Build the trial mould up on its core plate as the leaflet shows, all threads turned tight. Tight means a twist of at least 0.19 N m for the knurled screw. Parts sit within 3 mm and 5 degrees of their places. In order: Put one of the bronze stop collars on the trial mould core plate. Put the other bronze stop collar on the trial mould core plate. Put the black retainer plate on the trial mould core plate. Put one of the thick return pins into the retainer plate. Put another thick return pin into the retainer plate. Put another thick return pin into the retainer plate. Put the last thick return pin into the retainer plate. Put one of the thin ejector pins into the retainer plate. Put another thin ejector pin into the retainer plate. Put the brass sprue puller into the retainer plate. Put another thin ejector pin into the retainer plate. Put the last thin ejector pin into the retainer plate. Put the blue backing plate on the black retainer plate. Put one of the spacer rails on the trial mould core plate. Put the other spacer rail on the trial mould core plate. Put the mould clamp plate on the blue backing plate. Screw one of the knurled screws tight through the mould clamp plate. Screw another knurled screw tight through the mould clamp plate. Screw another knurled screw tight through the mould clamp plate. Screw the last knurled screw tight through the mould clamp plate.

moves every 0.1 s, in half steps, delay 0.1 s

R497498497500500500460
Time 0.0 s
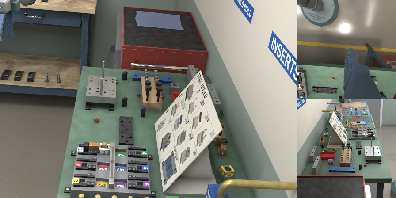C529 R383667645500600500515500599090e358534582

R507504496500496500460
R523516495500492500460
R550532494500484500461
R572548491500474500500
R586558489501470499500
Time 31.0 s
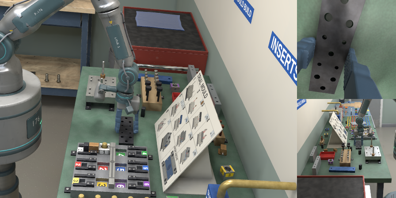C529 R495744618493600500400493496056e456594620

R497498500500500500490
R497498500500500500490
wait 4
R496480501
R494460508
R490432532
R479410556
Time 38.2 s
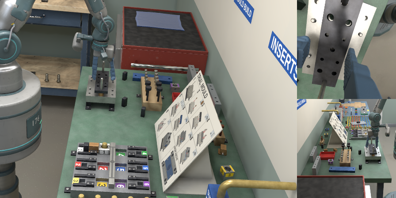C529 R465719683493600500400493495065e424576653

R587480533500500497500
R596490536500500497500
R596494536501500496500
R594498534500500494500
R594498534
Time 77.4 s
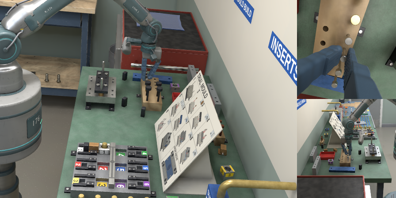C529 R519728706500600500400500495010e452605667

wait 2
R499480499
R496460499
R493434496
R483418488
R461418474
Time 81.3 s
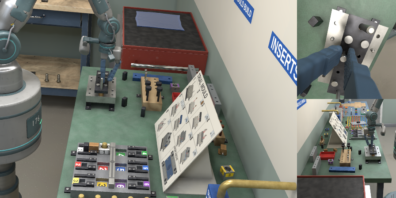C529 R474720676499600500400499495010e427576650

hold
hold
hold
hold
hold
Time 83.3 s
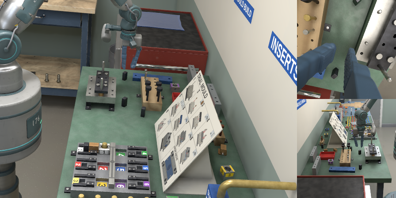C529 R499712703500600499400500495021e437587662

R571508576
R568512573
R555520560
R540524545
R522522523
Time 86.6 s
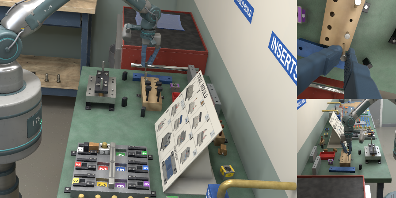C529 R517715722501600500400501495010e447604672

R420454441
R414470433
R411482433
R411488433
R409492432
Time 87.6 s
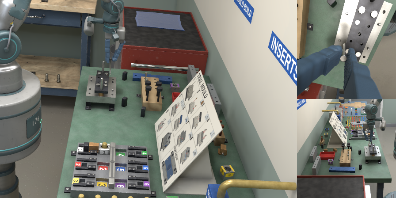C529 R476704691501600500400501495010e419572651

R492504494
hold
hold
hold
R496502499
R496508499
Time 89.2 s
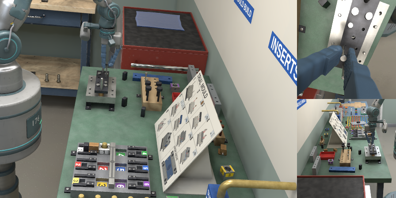C529 R473710689500600500400500495010e421574652

R500550500
R499538499
R499520499501500499511
hold
hold
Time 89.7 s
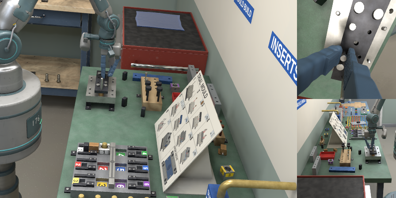C529 R474721690500600500400500495010e427579657

R499498499
hold
R496496499
hold
R496496499
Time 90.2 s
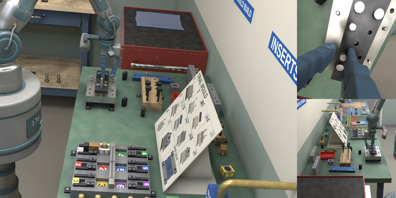C529 R474721690501600500400501495021e427579657

hold
hold
R499488499
R503478497
R526474498
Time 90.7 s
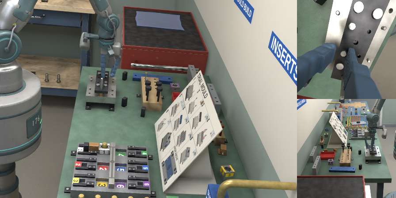C529 R474719690501600500400501495021e426578656

R552478500
R578486500
R592492500
R595496500500502500500
R595498500
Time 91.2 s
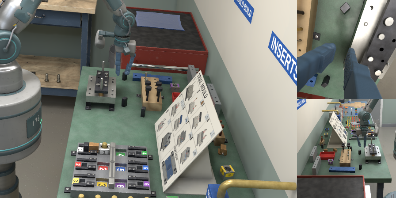C529 R492716690500600500400500495021e433582656

R593500499
R591504499
R574508499
R554508498
R530506499
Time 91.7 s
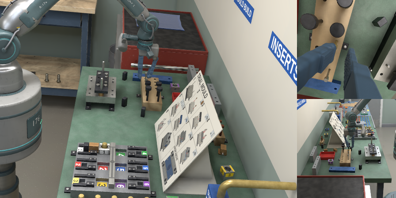C529 R515718690499600500400499496021e447593657

R511506500
R503502500
hold
hold
hold
R497514497
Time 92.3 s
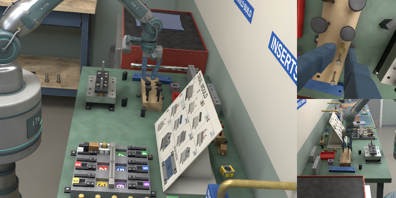C529 R518720690500600500400500496021e449596657

R497530497
R499534499
R503526500
R501514499
R500506497
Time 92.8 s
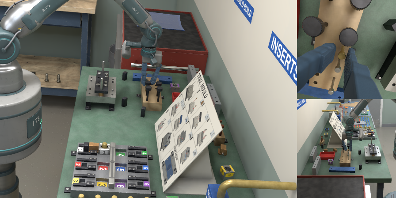C529 R519727690500600500400500496021e452600658

hold
hold
R497498500500500500479
hold
hold
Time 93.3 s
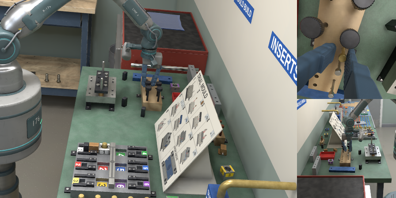C529 R519728690500600500400500496021e453601659

R497496497
hold
hold
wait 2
R499482499
R499462499
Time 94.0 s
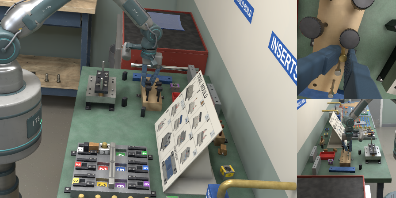C529 R519728690500600500400500496012e453601659

R493434498
R485418495
R459418492
R434432489
R411450486
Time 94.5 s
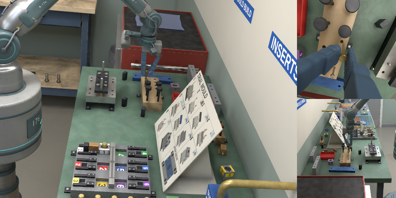C529 R514710689501600500400501496012e441587654

R401466484
R397480483
R397488483
R396492484
R398494484
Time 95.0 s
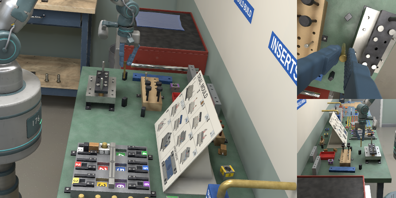C529 R490704686501600500400501496012e427576650

R413500484
R432504487
R459506492
R480506497
hold
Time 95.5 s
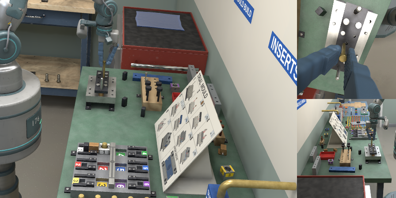C529 R470704683501600500400501496012e415570646

hold
hold
R497502497
R496508499
R496512499
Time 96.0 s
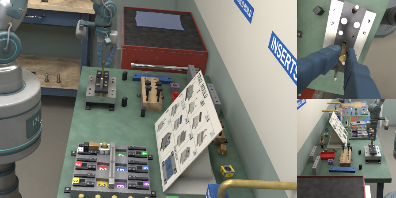C529 R470706683500600500400500496012e416570647

R497510497
R497508497
R497506497
hold
hold
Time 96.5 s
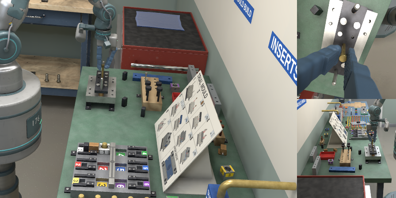C529 R469709683500600500400500496012e417571648

hold
R499516499
R500536500
R500550500
R500550500
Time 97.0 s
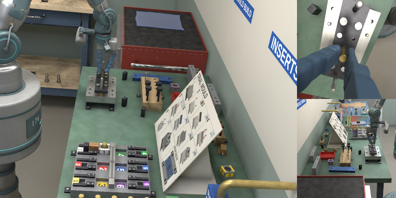C529 R470714683500600500400500496012e420573650

R499536499
R499518499501500499511
R497506497
hold
hold
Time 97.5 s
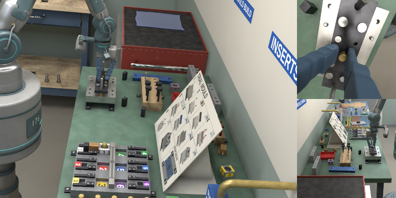C529 R470722683500600500400500496023e426577654

hold
R497496500
R496496499
R496496499
hold
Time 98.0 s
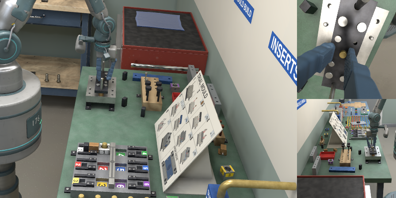C529 R469721683500600500400500496023e425576653

hold
R499486499
R506474500500500500497
R534470509
R563474520
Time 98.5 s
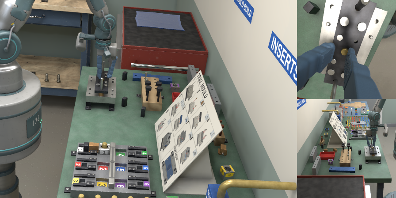C529 R471718683500600500400500496022e424575652

R587480527
R597484529
R600488532
R600492532
R601498530
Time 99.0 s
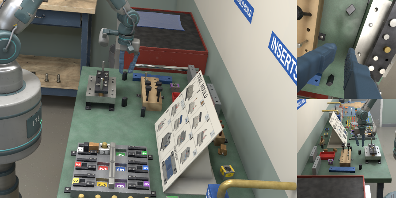C529 R496714691499600500400499496020e434582655

R597504529
R580514526
R559522518
R531520509
R510514502
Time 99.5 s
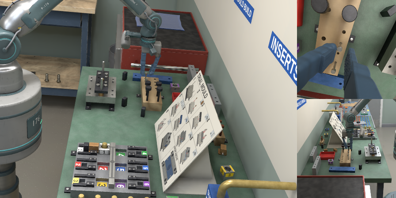C529 R518718698499600500400499496020e448597660

R500504500
hold
hold
R496514499
R497528500
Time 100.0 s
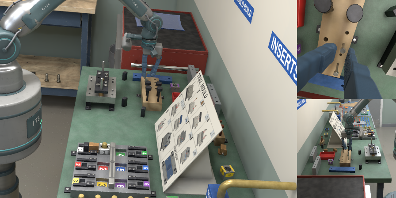C529 R518721698500600500400500496020e450599661

R500532500
R503526500
R500516497
R500506497
hold
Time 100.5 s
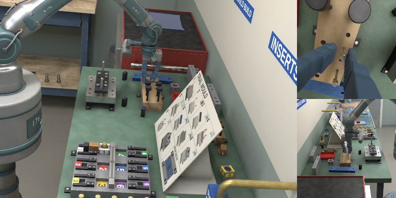C529 R519728698500600500400500496020e452603663

R499498499
R496498499500498500480
hold
hold
R499496499
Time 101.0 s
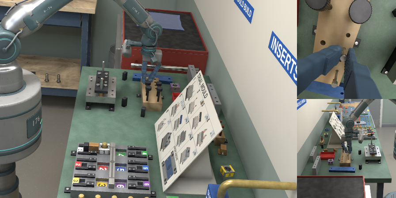C529 R519728698500600500400500495010e453603663

hold
hold
hold
R499478499
R497456497
R489428494
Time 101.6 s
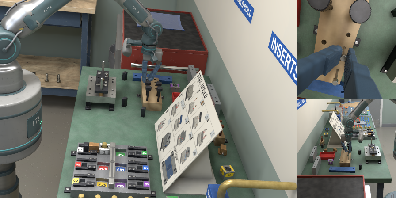C529 R519725699500600500400500495010e452602662

R476412490
R449414479
R423430466
R405450459
R398464454
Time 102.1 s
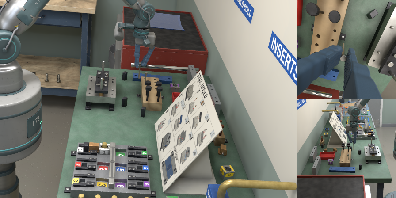C529 R507706693501600501400501495010e440587656

R395476454
R393482453
R393490453
R395496454
R409506460
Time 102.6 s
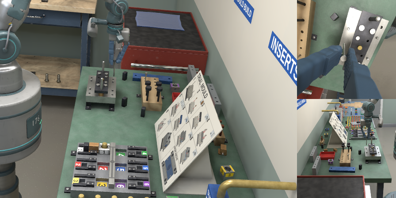C529 R479701681501600501400501495010e420572646

R428516469
R458520482
R482516493
hold
R497500497
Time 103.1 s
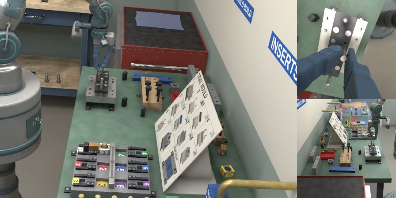C529 R466705676500600500400500495010e412568643

hold
hold
R496502499
R493506498
R496510499
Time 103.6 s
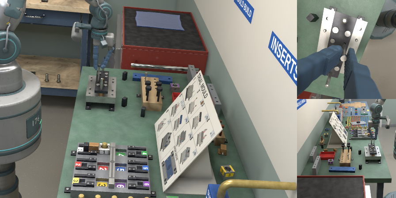C529 R466705676500600500400500495010e413568643

R499510499
R499510499
R496506499
R496502499
hold
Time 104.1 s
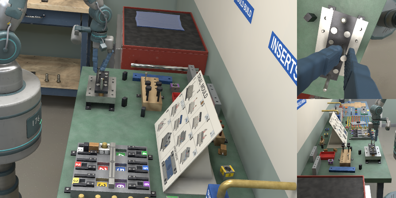C529 R466708676500600500400500495010e415569644

hold
R499516499
R501536499
R501550499
R500550500
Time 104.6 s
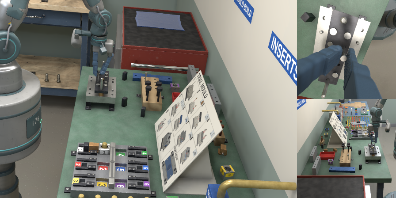C529 R466714676500600500400500495010e418571646

R499538499
R499520499501500499511
R499506499
hold
hold
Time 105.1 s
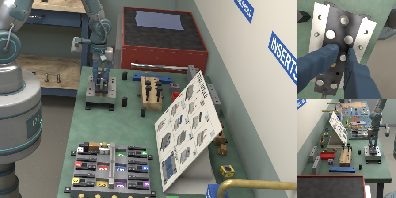C529 R466721676500600501400500495021e424575650

hold
R496496499
R494496497
R494496497
hold
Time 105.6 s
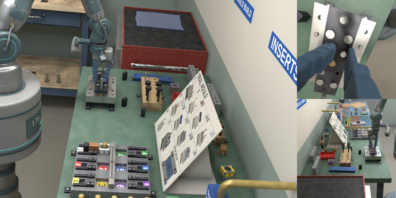C529 R466721676500600501400500495021e424574650

hold
R500484500
R506472506
R526472522
R553478541
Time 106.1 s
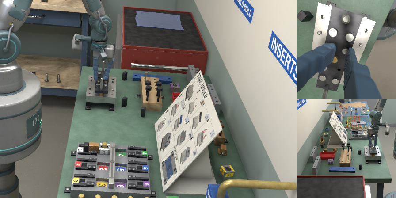C529 R467718677500600501400500495021e422573649

R574488554
R582496560
R585498562
R584498564
R584498564
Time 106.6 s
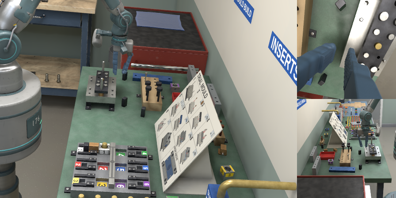C529 R488716693499600500400499495021e431581656

R585498562
R584498561
R581500558
R568504551
R553510541
